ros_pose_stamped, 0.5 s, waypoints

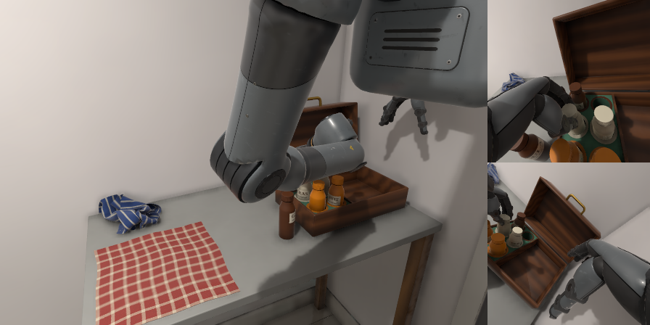R 322 -390 270, 0 0 -100, 100 0 0, 96, tips 17 -13 122, 29 106 124, 6 107 125, -18 107 121. L 443 -131 140, 13 -33 -93, -94 -34 -1, 22, tips 17 -28 123, 25 -66 125, 6 -65 125, -14 -58 121. Camera -133 461 537, 77 -50 -40, -56 -83 -3
right_pose: {position: {x: 0.3221, y: -0.3899, z: 0.2700}, orientation: {x: -0.707, y: -0.707, z: 0.000, w: 0.000}}
right_gripper: {position: 0.0960}
right_thumb: {thumb_x: 0.0168, thumb_y: -0.0127, thumb_z: 0.1219}
right_index: {index_x: 0.0291, index_y: 0.1059, index_z: 0.1235}
right_middle: {middle_x: 0.0056, middle_y: 0.1070, middle_z: 0.1246}
right_ring: {ring_x: -0.0180, ring_y: 0.1068, ring_z: 0.1211}
left_pose: {position: {x: 0.4430, y: -0.1306, z: 0.1399}, orientation: {x: 0.804, y: -0.566, z: 0.151, w: 0.101}}
left_gripper: {position: 0.0216}
left_thumb: {thumb_x: 0.0165, thumb_y: -0.0276, thumb_z: 0.1231}
left_index: {index_x: 0.0252, index_y: -0.0660, index_z: 0.1250}
left_middle: {middle_x: 0.0056, middle_y: -0.0654, middle_z: 0.1248}
left_ring: {ring_x: -0.0136, ring_y: -0.0580, ring_z: 0.1211}

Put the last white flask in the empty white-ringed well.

right_pose: {position: {x: 0.3217, y: -0.3899, z: 0.2702}, orientation: {x: -0.707, y: -0.707, z: 0.000, w: 0.000}}
left_pose: {position: {x: 0.4430, y: -0.1307, z: 0.1358}, orientation: {x: 0.804, y: -0.566, z: 0.151, w: 0.101}}
left_gripper: {position: 0.0065}
left_thumb: {thumb_x: 0.0187, thumb_y: -0.0436, thumb_z: 0.1191}
left_index: {index_x: 0.0242, index_y: -0.0540, index_z: 0.1220}
left_middle: {middle_x: 0.0056, middle_y: -0.0593, middle_z: 0.1227}
left_ring: {ring_x: -0.0138, ring_y: -0.0580, ring_z: 0.1211}
